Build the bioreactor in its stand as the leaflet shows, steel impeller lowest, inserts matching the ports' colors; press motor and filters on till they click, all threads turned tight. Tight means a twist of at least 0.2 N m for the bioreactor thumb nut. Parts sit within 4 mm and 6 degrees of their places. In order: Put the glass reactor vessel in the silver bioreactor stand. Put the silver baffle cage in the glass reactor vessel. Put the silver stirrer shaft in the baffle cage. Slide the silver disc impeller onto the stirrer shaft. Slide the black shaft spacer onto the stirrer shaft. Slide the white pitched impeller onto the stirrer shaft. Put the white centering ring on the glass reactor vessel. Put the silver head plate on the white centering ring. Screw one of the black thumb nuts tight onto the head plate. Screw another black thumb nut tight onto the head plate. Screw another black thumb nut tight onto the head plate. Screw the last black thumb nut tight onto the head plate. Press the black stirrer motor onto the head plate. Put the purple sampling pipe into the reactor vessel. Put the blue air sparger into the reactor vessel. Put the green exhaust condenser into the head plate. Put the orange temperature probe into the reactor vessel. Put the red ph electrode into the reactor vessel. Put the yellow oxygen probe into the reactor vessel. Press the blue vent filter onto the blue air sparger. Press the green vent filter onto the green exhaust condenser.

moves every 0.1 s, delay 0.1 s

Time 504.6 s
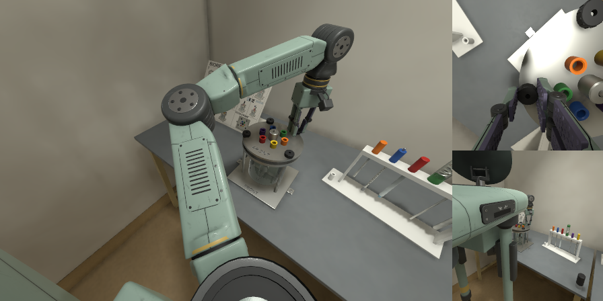C544 R561585365500600500401500483025e483549329 E522545

R500502500500553500500
R500502500500550500510
R500502500500532500508
R500501500500514500500
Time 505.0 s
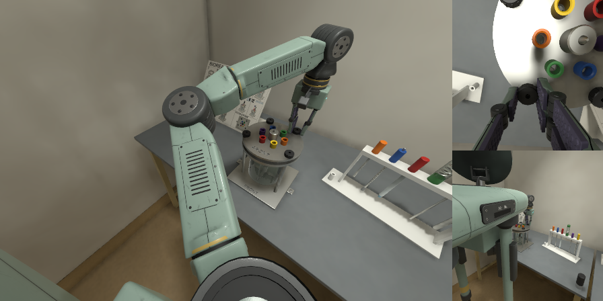C544 R561585365500600500424500564026e483550329 E522545

hold
R500500500
hold
hold
hold
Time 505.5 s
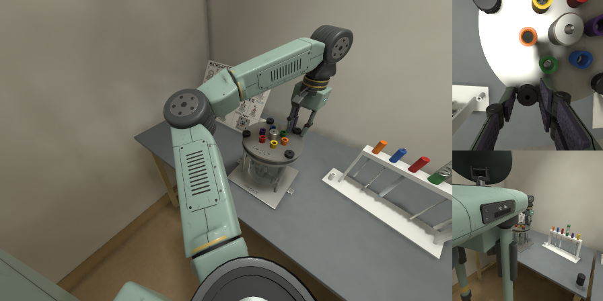C544 R561585365500600500432500573033e483551330 E522545

hold
R500500500500477500500
R500500500500454500500
R500500500500445500500
R500500500500445500500e499484494
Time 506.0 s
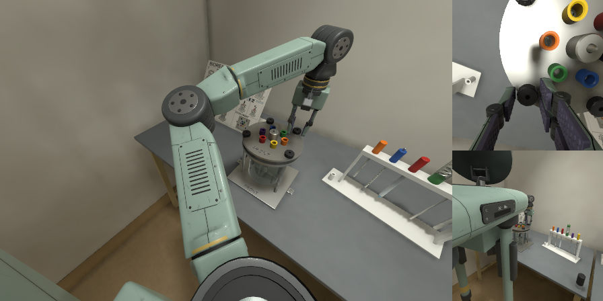C544 R561585365500600500407500537033e483549329 E522545

R500499500500445500500
R500499500500444500500
R500500500500444499500
R500500500500445499500
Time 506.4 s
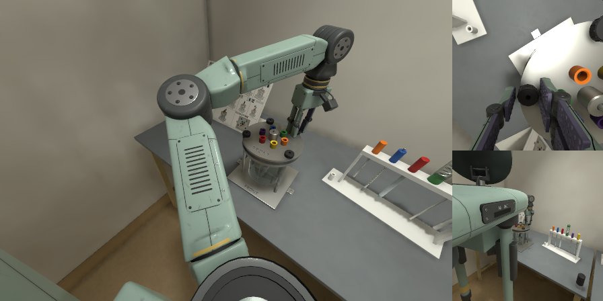C544 R561585365500600500410500456033e482543326 E522545

R500500500500444500500e501495498
R500500500500445500500
R500501500500445500500e500500500
R500500500500444500500e500502501
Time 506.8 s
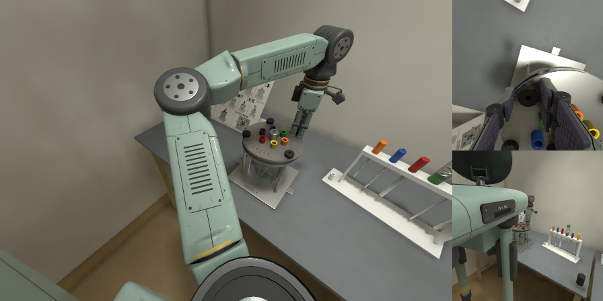C544 R561585365500600500472500404033e482539325 E522545

R500500500500444500500e500504502
R500500500500444500500e499502500
R500500500500444500500e500499499
R500500500500444500500e500501500
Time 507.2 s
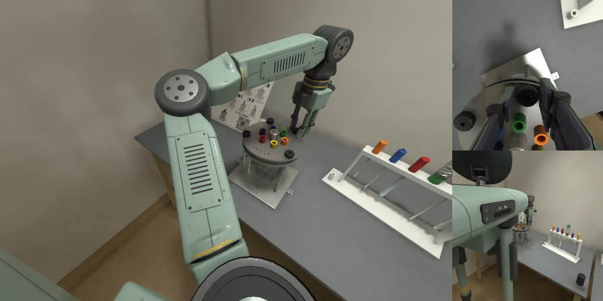C544 R561585365500600500554500416033e482540325 E522545

R500500500500446500500
R500500500500445500500e500501501
R500499500501444500500e499501501
R500500500500445500500e500501501
